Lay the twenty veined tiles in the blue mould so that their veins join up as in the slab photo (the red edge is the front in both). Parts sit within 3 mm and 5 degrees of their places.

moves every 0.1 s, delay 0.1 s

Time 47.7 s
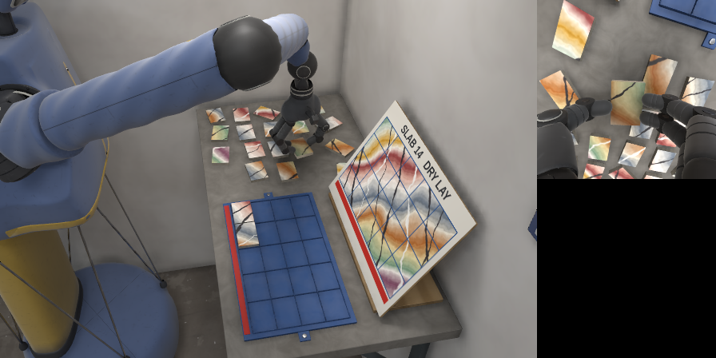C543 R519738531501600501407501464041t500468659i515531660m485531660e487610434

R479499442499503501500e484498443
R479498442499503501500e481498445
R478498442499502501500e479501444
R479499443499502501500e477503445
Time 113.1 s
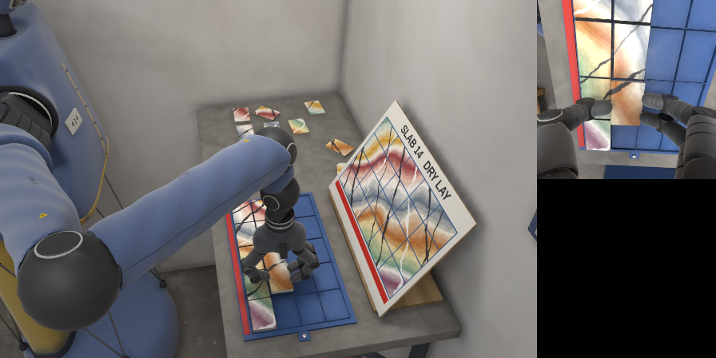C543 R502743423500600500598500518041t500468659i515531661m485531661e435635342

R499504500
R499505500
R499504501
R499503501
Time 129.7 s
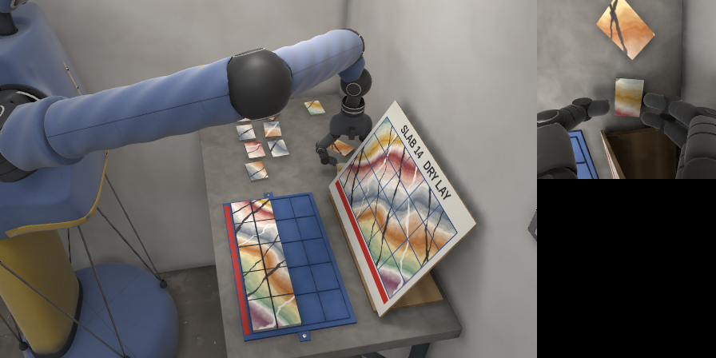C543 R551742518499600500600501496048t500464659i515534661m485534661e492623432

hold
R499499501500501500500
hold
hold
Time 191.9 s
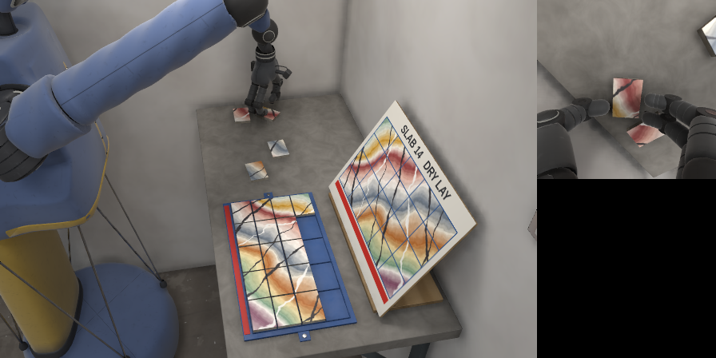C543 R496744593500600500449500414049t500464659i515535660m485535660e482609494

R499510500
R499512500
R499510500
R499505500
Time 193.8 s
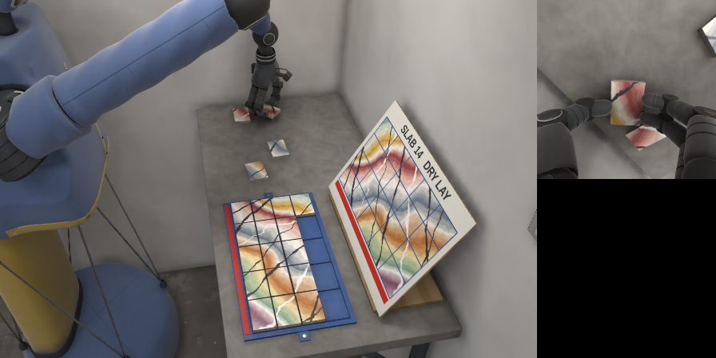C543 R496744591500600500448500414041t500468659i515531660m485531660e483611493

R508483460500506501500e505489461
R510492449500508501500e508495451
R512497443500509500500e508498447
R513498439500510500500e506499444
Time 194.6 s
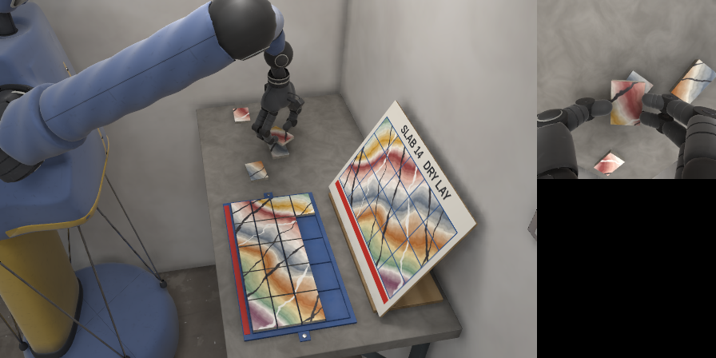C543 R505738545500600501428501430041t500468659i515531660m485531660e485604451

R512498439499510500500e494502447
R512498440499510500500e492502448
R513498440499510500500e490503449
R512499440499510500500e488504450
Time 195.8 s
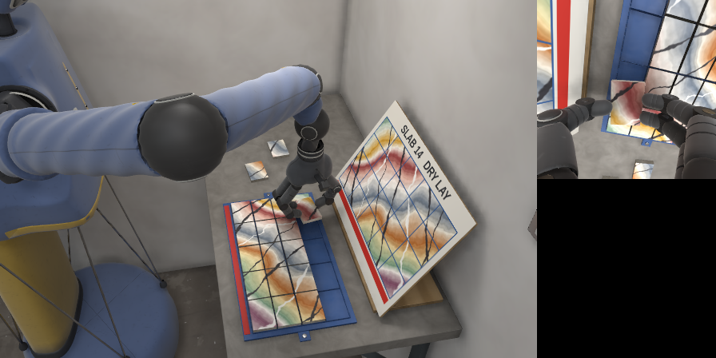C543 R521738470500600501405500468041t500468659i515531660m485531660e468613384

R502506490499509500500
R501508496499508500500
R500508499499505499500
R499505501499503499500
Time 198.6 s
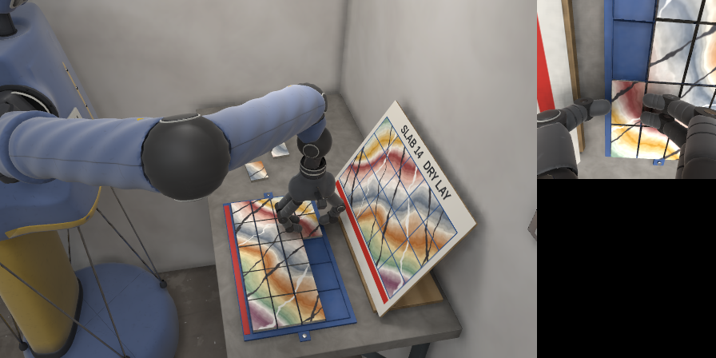C543 R522747465500600500402500482046t500465659i515533660m485533660e468619381

Rt500499500i500503501m500503501
R498497501i500503501m500503501
R498491501m500503501
R497484505e497493500
R494478513i500499499m500499499e498489505
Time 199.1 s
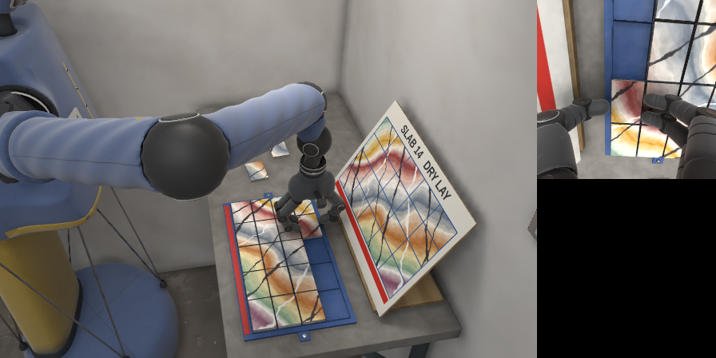C543 R522745465500600500402500482050t500464659i515536661m485536661e468618380

R489481526500501500500e504490513
R484488541e511492523
R480495552t500500499e518495533
R478498558e520497538
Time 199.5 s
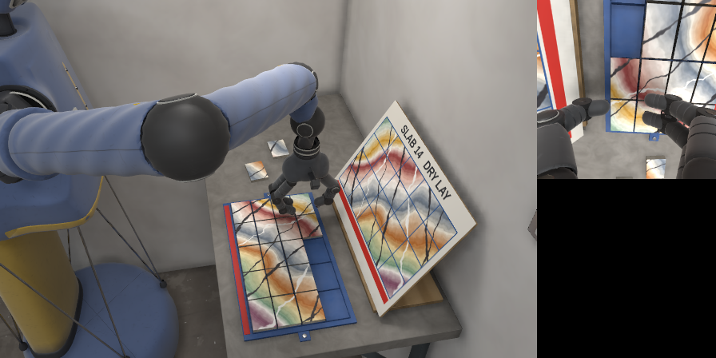C543 R518738476500600500401500483049t500464659i515535660m485535660e469613387

R476498561e521498543
R475499562e520499544
R475499562501501501500e519499546
R475499562e517500548
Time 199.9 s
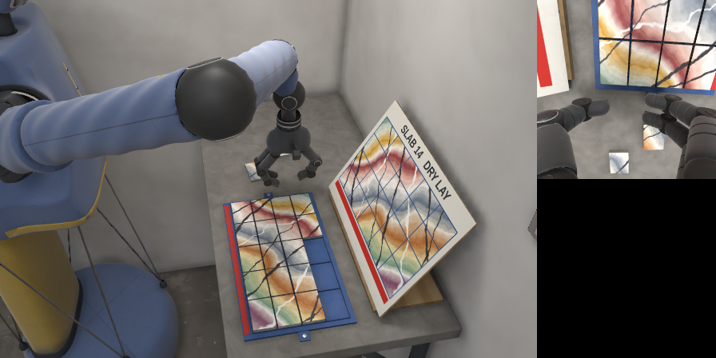C543 R508738501500600499401500483049t500464658i515535660m485535660e478610406

R476498561e515501549
R475499561e514503550
R475499561e512503552
R476499561501501500500e509502554
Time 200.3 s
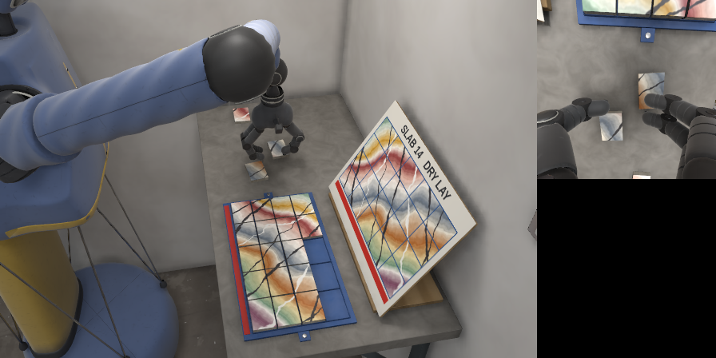C543 R498738528500600500401500484049t500464658i515535660m485535660e485609429

R476499561
R475499561
R475499560
R476499560e499505557
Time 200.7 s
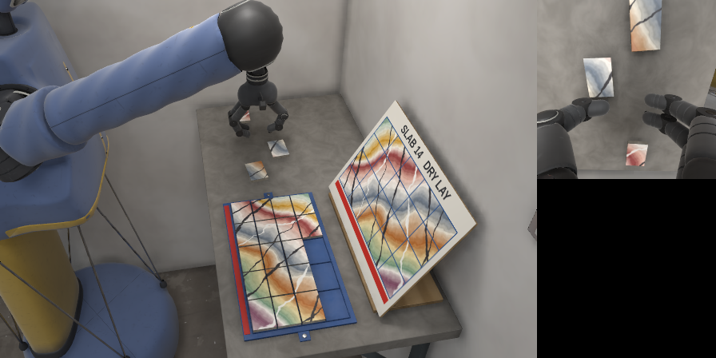C543 R488738555500600500401500485049t500464658i515535660m485535660e489610455

R477499558500501500500e496503555
R478499553e495505550
R482500544e495506540
R486501533
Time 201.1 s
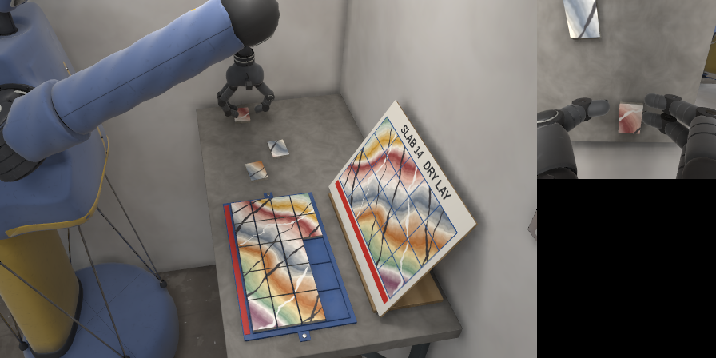C543 R479738580499600499401499486049t500464658i515535660m485535660e487611479

R491504521
R495508511
R498509504501501500500
R498509501
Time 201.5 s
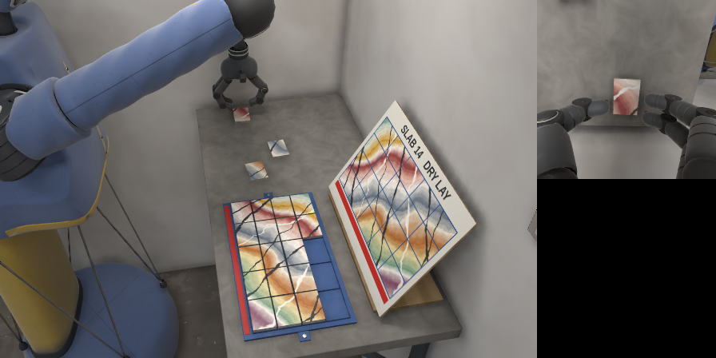C543 R475740590500600499401500486049t500464658i515535660m485535660e486614490

R499506500
R499503500
hold
R499500500
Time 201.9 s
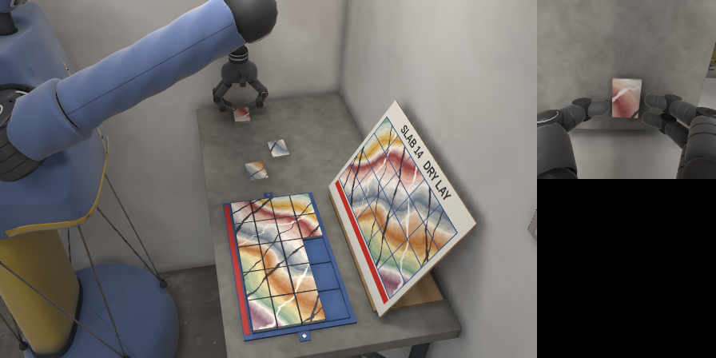C543 R475743591499600500401499487049t500464658i515535660m485535660e487616490

hold
hold
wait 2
R499505501500500499500
R500511501
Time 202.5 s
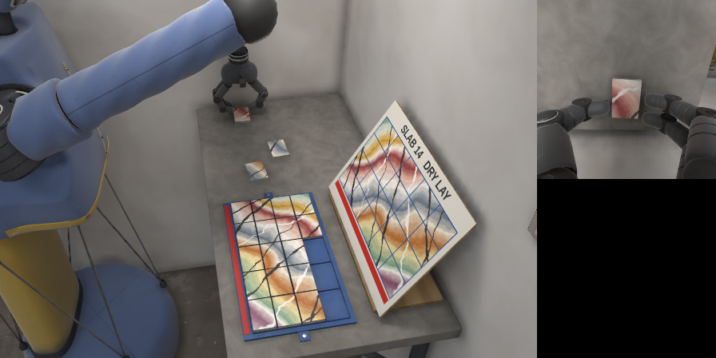C543 R475744590500600500401500487049t500464658i515535660m485535660e487616490

R500512501
R499509501
R498505501
hold
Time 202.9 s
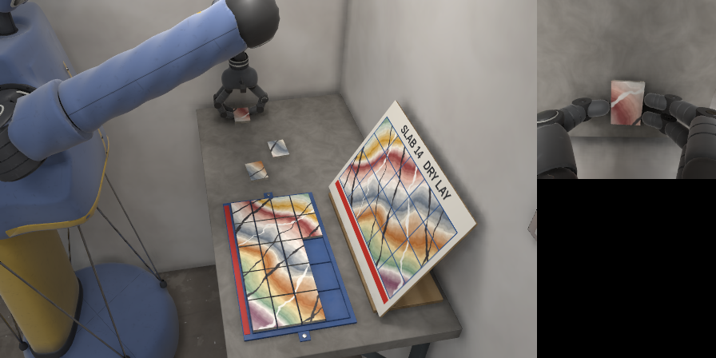C543 R475749591500600500401500487049t500464658i515535660m485535660e488620491

hold
hold
Rt500505500i500494500m500494500
hold
hold
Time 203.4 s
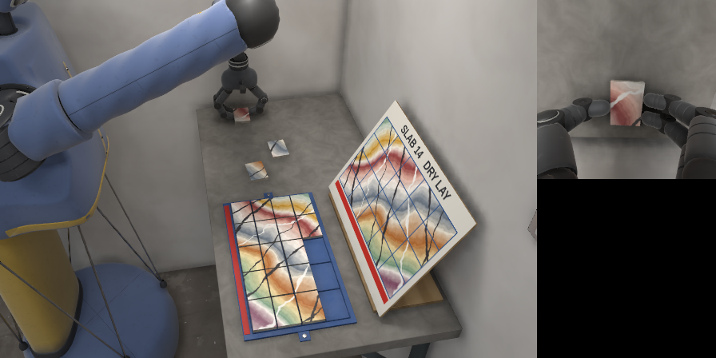C543 R475749591500600500401500487044t500466658i515533660m485533660e488620491

Ri500499500m500499500
Rt500505499i500498499m500498499
Rt500508498i500496498m500495498
Rt500509496i500494497m500494497
hold
R499496500m500493498
R499490500
R501483496
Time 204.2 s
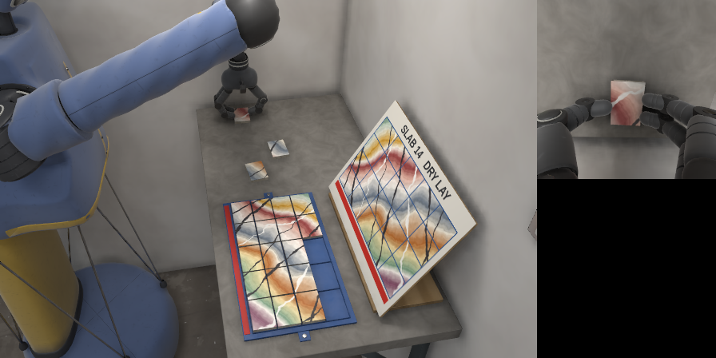C543 R475748591500600500401500487041t500467659i515531660m485531660e488620491

R503476489500499500500e497483485
R507476477
R513483463
R517491451
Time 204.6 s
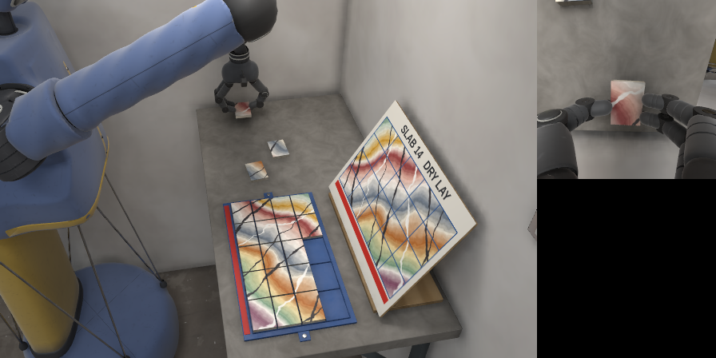C543 R477740586501600500401501486041t500467659i515531660m485531660e487613484

R519497445e506497447
R520499443e503496445
R519498444e501497446
R520498443e499499445
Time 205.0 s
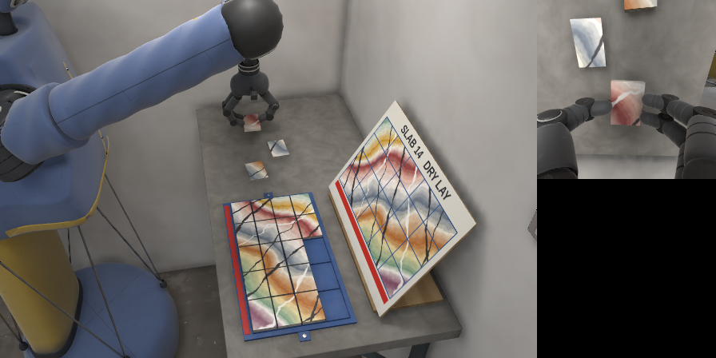C543 R485738562500600501401500486041t500467659i515531660m485531660e489611461

R520498444499499500500e497500446
R519499444e495501447
R520499443e493502446
R520499444e490501448
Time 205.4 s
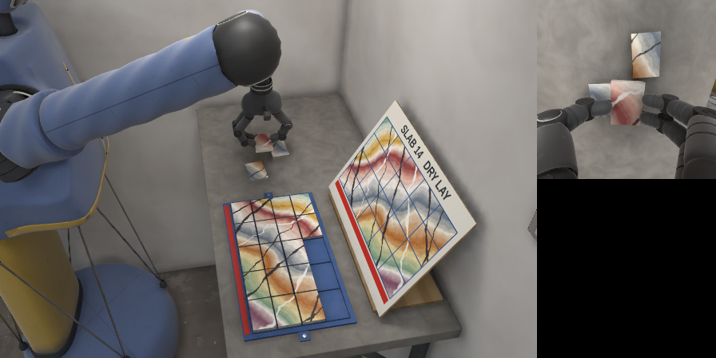C543 R494738537500600501401500485041t500467659i515531660m485531660e487610436

R520498444e488501449
R519498444e486502450
R519499444e485504451
R520499444499499500500e484505454
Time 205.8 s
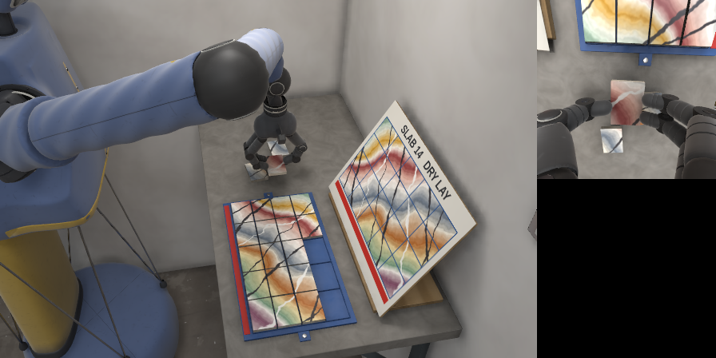C543 R503738512500600501401500485041t500467659i515531660m485531660e481610413

R520498444e482505455
R520498444e480504456
R519498443e480506458
R519498444e480507461
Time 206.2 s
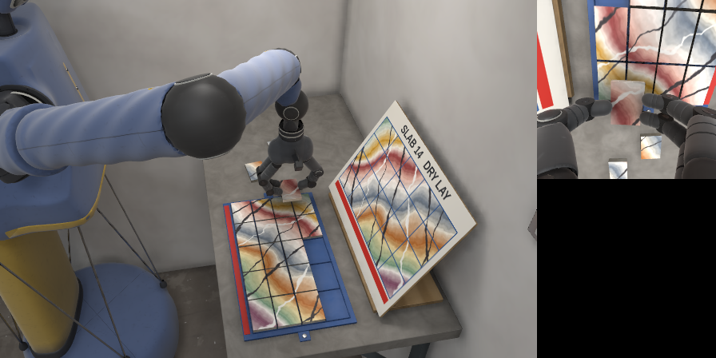C543 R511738486500600501401500484041t500467659i515531660m485531660e472612392

R520498444499500499500e480508464
R518498447e480507467
R516498451e482507472
R514499460e487506480
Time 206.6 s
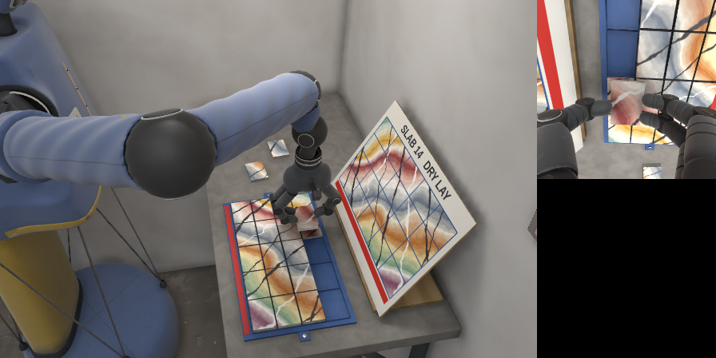C543 R520738461500600501401500484041t500467659i515531660m485531660e463615376

R510500470499499500500
R506502482
R503506491
R501508497
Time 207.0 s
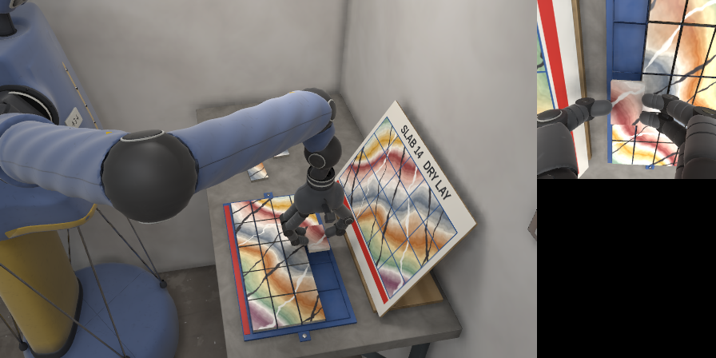C543 R525739447499600501401500483041t500467659i515531660m485531660e458617369

R499508500499500499500
R499505501
R499502501
hold
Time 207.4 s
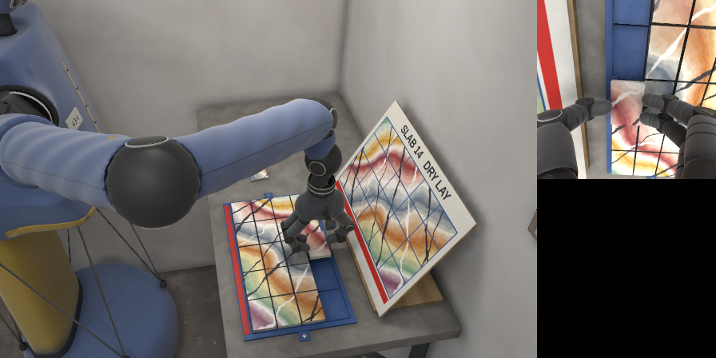C543 R525743446500600500401500483041t500467659i515531660m485531660e459619369

hold
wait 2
Rt500509496i500494499
hold
hold
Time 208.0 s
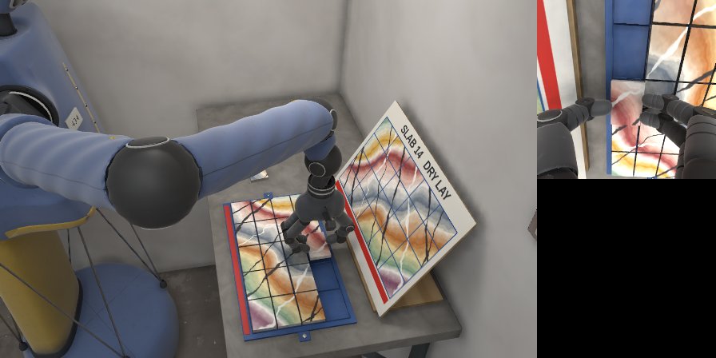C543 R525743446500600500401500483041t500468659i515531660m485531661e459619369

R499501501
R499504501
R499505501
R499505501
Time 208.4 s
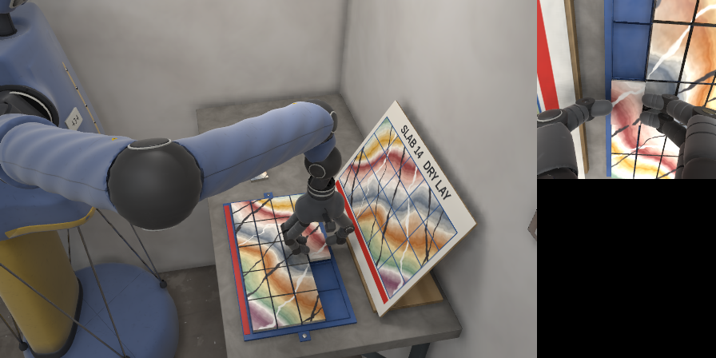C543 R525745446500600500401500483041t500468659i515532661m485532661e459620369

R499503501
R499500500
R499500500
hold
hold
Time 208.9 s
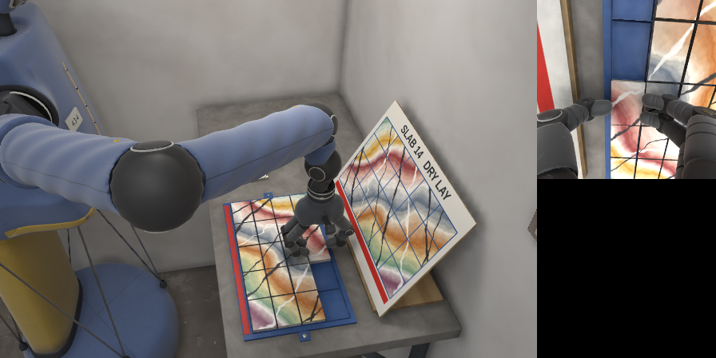C543 R525746446500600500401500483041t500468659i515531661m485531661e460621369

R499498501
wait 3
R499499501t500506498i500496499m500496499
Rt500501500i500499500m500499500
Rt500499500i500501500m500501500
Rt500497500i500503500m500503500
Rt500496499i500504500m500504500
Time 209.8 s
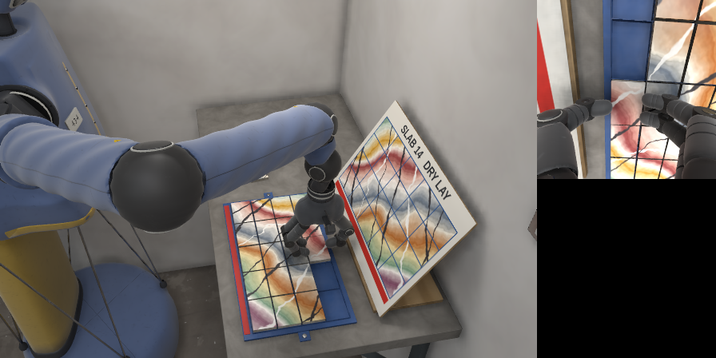C543 R525746446500600500401500483042t500468659i515531661m485531661e460621369

Rt500497500
Ri500503501m500503501
Ri500503501m500503501
R499497501
R499492501i500503501m500503501
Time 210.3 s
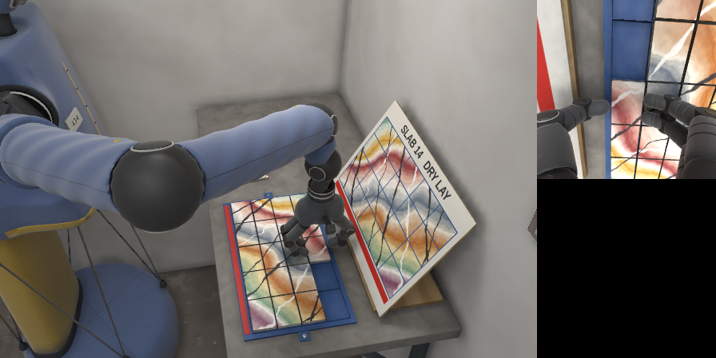C543 R525746446500600500401500483048t500464659i515534660m485534661e460621369

R498486504i500501500m500501500
R496480511i500499499m500499499
R494480523
R491487538500499500500e512491520
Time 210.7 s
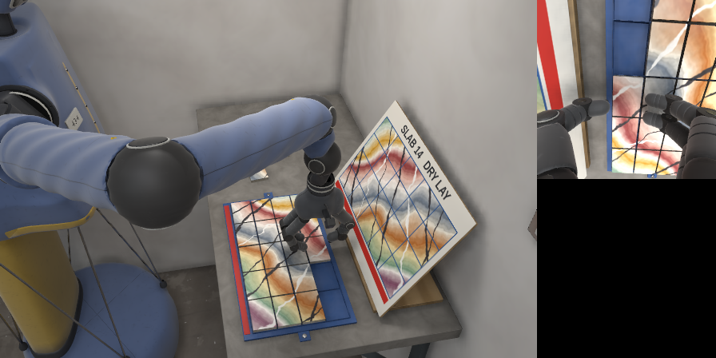C543 R525741448500600500401500483050t500464659i515536661m485536661e459619369

R488494551i500499500m500499500e519492529
R486497558e523494535
R486498560500499501500e524496538
R485499562e525499541
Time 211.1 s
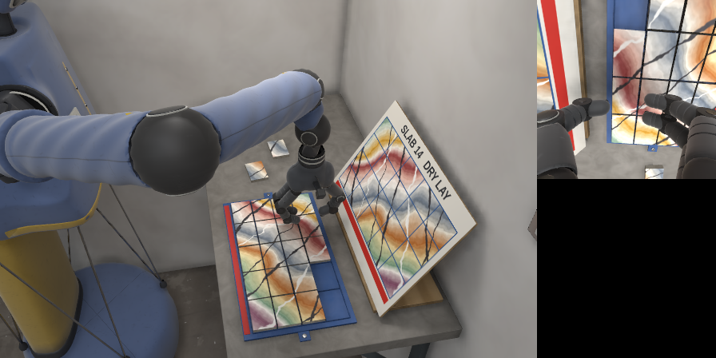C543 R520738468501600500402501482049t500464659i515535660m485535660e467614381

R485499563501499500500e523499542
R485499562e521498543
R485498562501499500500e520499545
R486498562e519501547
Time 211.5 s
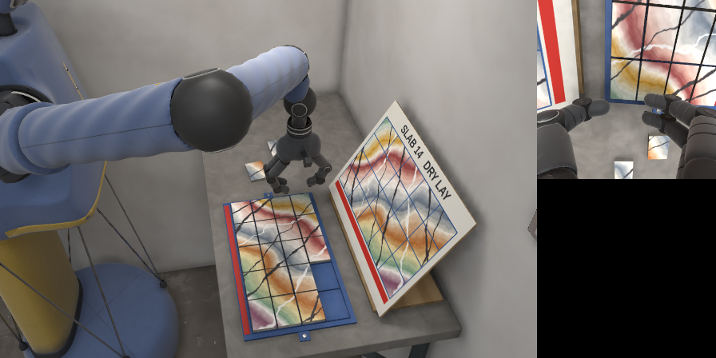C543 R515738495500600500402500481049t500464659i515535660m485535660e477612402

R486499561501499500500e517501548
R485499561
R485499560501499500500
R487499555
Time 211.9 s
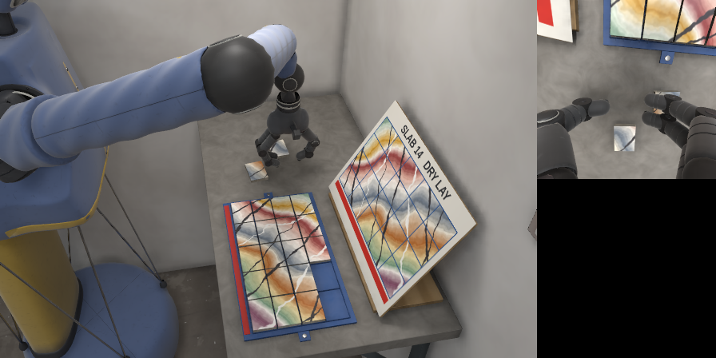C543 R509738522500600500402500480049t500464659i515535660m485535660e485611424

R489499547500499500500e508502541
R491500536500498500500e505501532
R493502524e504504520
R496507513e504508509
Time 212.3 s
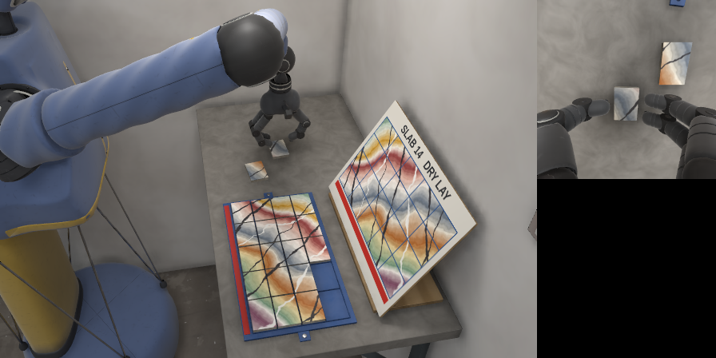C543 R505738542500600499402500478049t500464659i515535660m485535660e489612443

R498509506
R499509502501499500500
R499507501
R499504500
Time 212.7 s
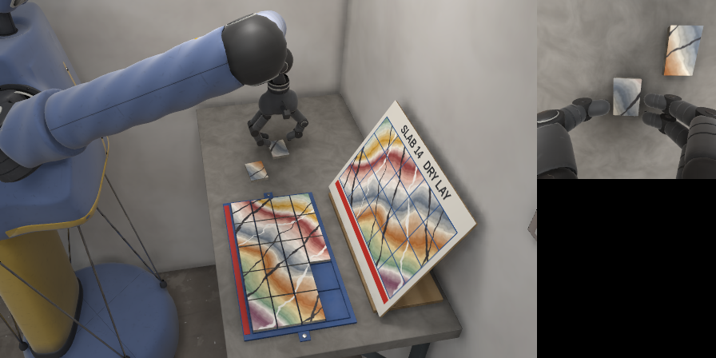C543 R504742546500600500403500477049t500464659i515535660m485535660e490614446

R498501501
hold
R499499501
hold
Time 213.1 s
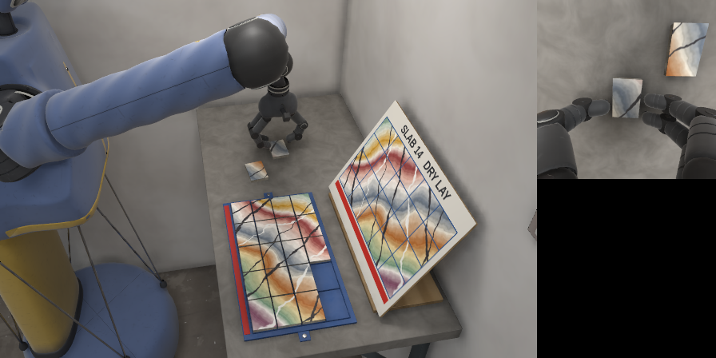C543 R504743546500600501403500477049t500464659i515535660m485535660e491615446

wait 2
R499505500
R499511501499500499500
R499512501
R499509501
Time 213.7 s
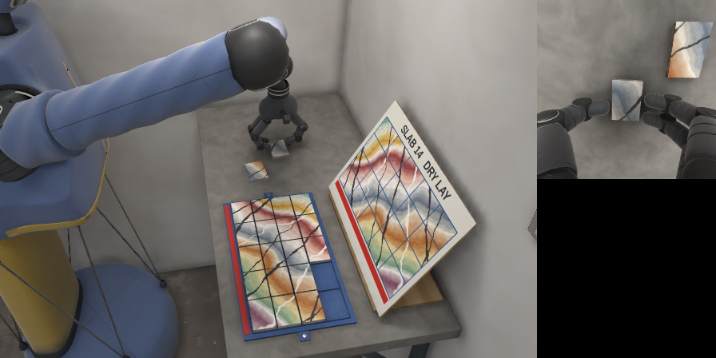C543 R504746546500600500403500477049t500464659i515535660m485535660e491617447

R499505500
hold
hold
hold
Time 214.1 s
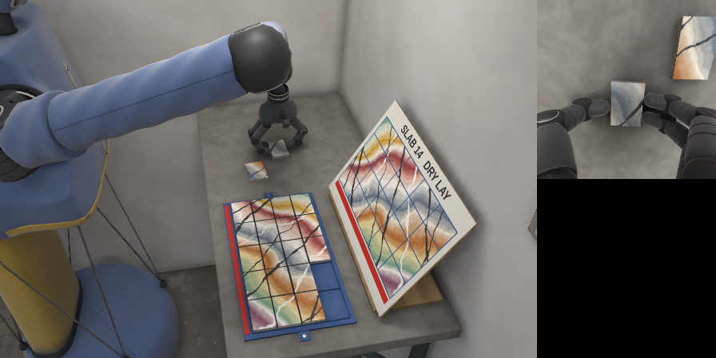C543 R504749546500600500403500477049t500464659i515535660m485535660e492619447

Rt500505500i500495500m500495500
hold
Ri500495500
Ri500499500m500499500
Rt500504498i500498499m500497499
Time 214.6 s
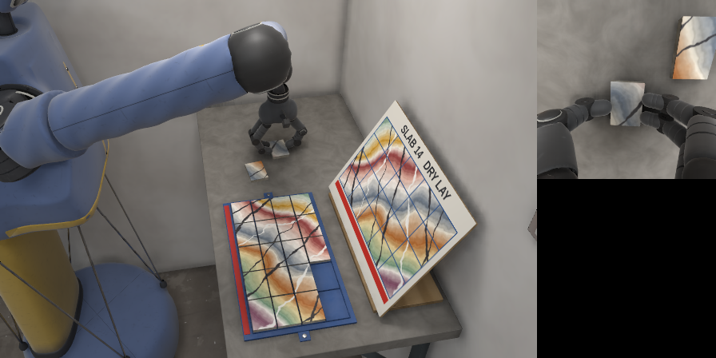C543 R504749546500600500403500477042t500467659i515531660m485531660e492619447

Rt500507497i500495498m500495498
Rt500509496i500494497m500494497
hold
R499496501i500494498m500494498
R499490501
R500482496500503500500t500509496
R501476488500508500500e494487484
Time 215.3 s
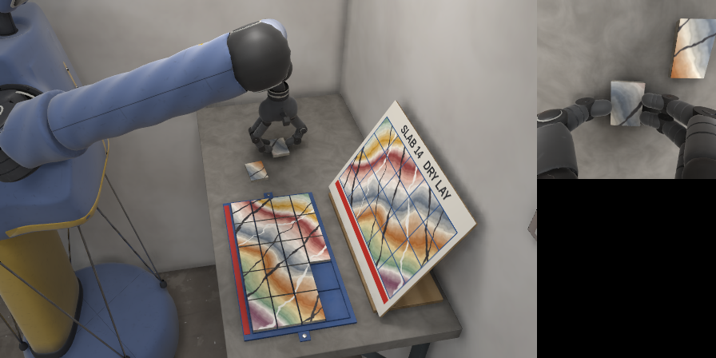C543 R504746546500600500403500477041t500467659i515531660m485531660e492618447

R504476474500516500500e493489471
R508482459500526500500e493497457
R511492447500533501500e494508447
R513496440500538501500e492511443
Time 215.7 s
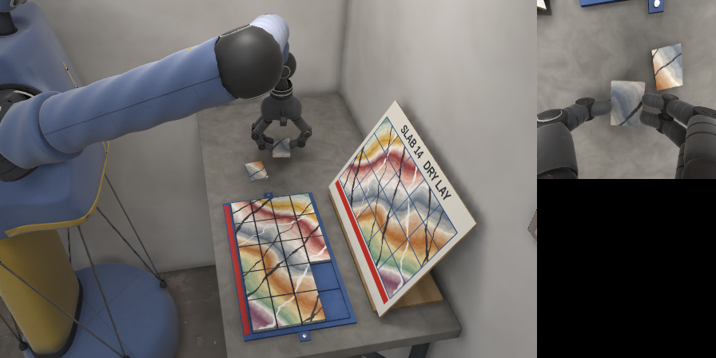C543 R507738532501600500400501507041t500468659i515531660m485531660e488613434

R514498437500540500500e489512442
R513499436499541500500e486511443
R512499436499541500500e483511445
R512498437499540500500e478498452
